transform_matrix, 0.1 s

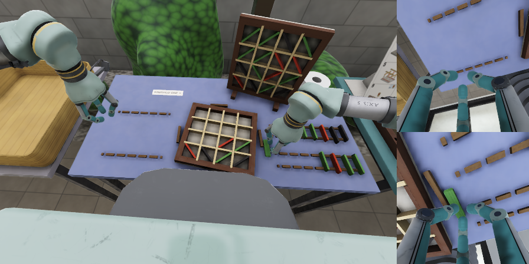R 414 -256 39, -1 0 -100, -79 -62 0, 18, tips 0 -17 146, 14 8 146, -15 9 146. L 414 327 176, 0 0 -100, 21 -98 0, 21, tips 0 18 147, 17 -9 147, -16 -9 147. Base. Camera 95 5 599, 54 4 -84, 7 -100 0
right matrix: 0.616 -0.788 -0.007 0.414 -0.788 -0.616 0.003 -0.256 -0.007 0.004 -1.000 0.039; gripper: 0.018; thumb: 0.000 -0.017 0.146; index: 0.014 0.008 0.146; middle: -0.015 0.009 0.146
left matrix: 0.978 0.209 -0.003 0.414 0.209 -0.978 -0.003 0.327 -0.004 0.002 -1.000 0.176; gripper: 0.021; thumb: 0.000 0.018 0.147; index: 0.017 -0.009 0.147; middle: -0.016 -0.009 0.147
base: 0.000 0.000 0.000

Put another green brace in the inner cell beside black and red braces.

right matrix: 0.326 -0.945 -0.007 0.416 -0.945 -0.326 0.005 -0.259 -0.007 0.005 -1.000 0.039; gripper: 0.021; thumb: 0.000 -0.018 0.147; index: 0.016 0.009 0.147; middle: -0.016 0.009 0.146
left index: 0.016 -0.009 0.147
